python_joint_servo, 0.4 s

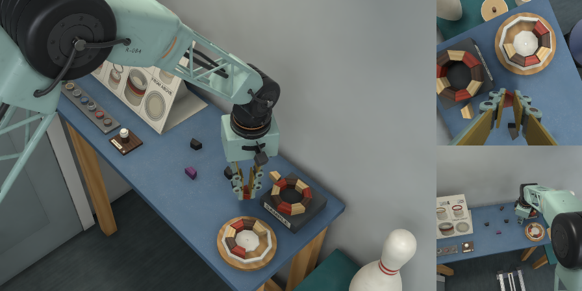R joints 5 41 96 0 43 118, 839 -65 59, 0 0 -100, -84 54 0, 18. Torso joints 120. Base. Camera 279 -566 1069, 45 49 -75, 74 -68 0
arm.servo_j([0.079, 0.711, 1.681, -0.007, 0.749, 2.067])
arm.gripper.move(0.018)
torso.move(0.120)
base.move(0.000, 0.000, 0.000)

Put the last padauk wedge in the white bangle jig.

arm.servo_j([0.186, 0.652, 1.736, 0.006, 0.754, 2.021])
arm.gripper.move(0.013)
